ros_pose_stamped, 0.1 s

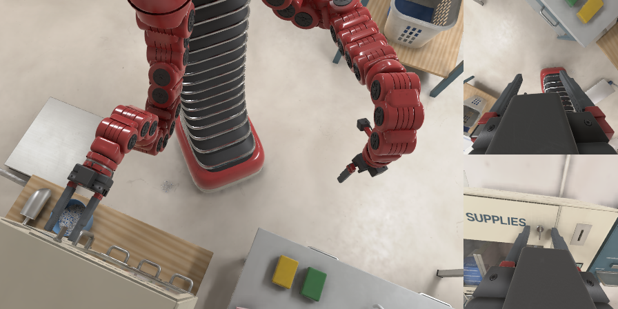R 561 -549 702, 71 -71 -1, -71 -71 2, 45. L 655 169 518, 0 0 -100, 0 -100 0, 80. Camera 796 -277 1452, -32 15 -93, 38 92 2
right_pose: {position: {x: 0.5612, y: -0.5487, z: 0.7018}, orientation: {x: 0.658, y: -0.266, z: 0.648, w: 0.276}}
right_gripper: {position: 0.0450}
left_pose: {position: {x: 0.6548, y: 0.1691, z: 0.5182}, orientation: {x: 1.000, y: 0.000, z: -0.001, w: 0.000}}
left_gripper: {position: 0.0800}

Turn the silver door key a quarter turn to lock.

right_pose: {position: {x: 0.5536, y: -0.5420, z: 0.7149}, orientation: {x: 0.660, y: -0.281, z: 0.637, w: 0.281}}
right_gripper: {position: 0.0778}
left_pose: {position: {x: 0.6547, y: 0.1691, z: 0.5182}, orientation: {x: 1.000, y: 0.000, z: -0.001, w: 0.000}}
